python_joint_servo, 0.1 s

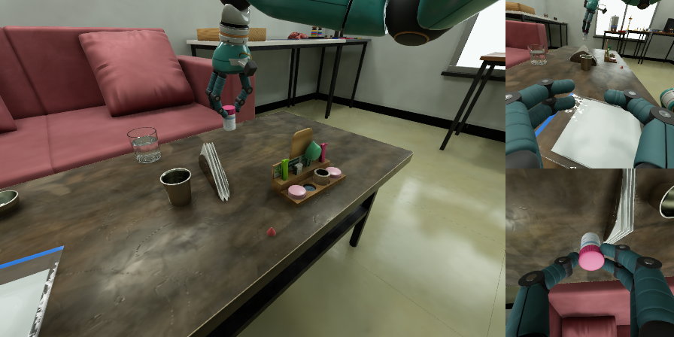R joints 70 65 -26 89 62 -90 -59, 613 -354 184, 21 -1 -98, 3 100 -1, 25, tips 0 -21 146, 12 21 147, -12 22 147. L joints 80 63 -96 60 24 74 129, 524 197 118, 11 -99 -6, -99 -11 4, 34, tips 0 26 130, 12 -25 131, -12 -25 130. Torso joints 279. Base. Head -39 32. Camera 154 -56 341, 66 -54 -52, -63 -78 0
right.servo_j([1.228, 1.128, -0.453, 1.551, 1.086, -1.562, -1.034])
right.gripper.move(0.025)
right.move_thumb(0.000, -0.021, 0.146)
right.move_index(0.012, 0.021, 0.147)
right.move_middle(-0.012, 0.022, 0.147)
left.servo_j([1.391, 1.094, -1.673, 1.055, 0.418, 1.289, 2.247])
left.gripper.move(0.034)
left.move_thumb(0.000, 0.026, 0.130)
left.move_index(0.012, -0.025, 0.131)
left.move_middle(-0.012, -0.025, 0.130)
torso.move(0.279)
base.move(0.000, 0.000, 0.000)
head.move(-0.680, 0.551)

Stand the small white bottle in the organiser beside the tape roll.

right.servo_j([1.098, 1.236, -0.370, 1.817, 1.161, -1.607, -0.888])
right.gripper.move(0.010)
right.move_thumb(0.000, -0.010, 0.142)
right.move_index(0.012, 0.015, 0.145)
right.move_middle(-0.012, 0.013, 0.144)
left.servo_j([1.391, 1.094, -1.673, 1.055, 0.418, 1.288, 2.246])
left.move_index(0.012, -0.026, 0.131)
